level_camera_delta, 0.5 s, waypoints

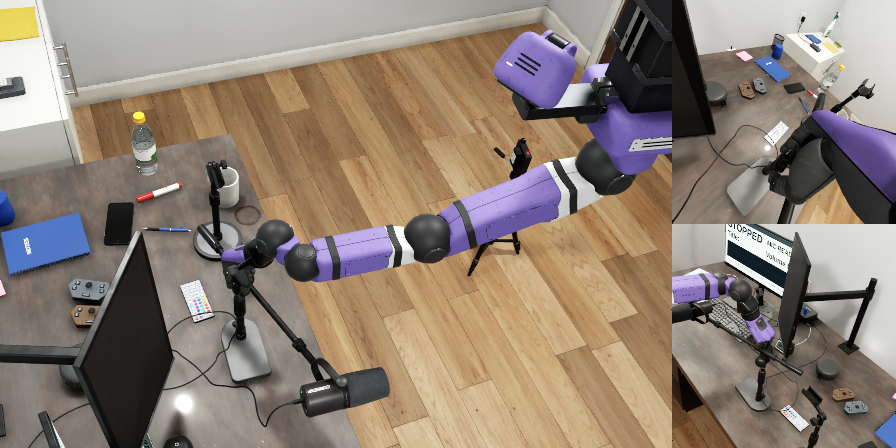R -122 1370 940, -2 97 -26, -61 19 77, 13, tips 15 25 121, 15 70 123, 6 36 86, -9 31 78, -18 32 70. Base. Camera 2415, 6 77 64, 100 -7 0

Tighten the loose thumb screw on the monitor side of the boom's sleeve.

R501500499499500499492t500504500i500492499m500500500r500500500l500500500 B500500500
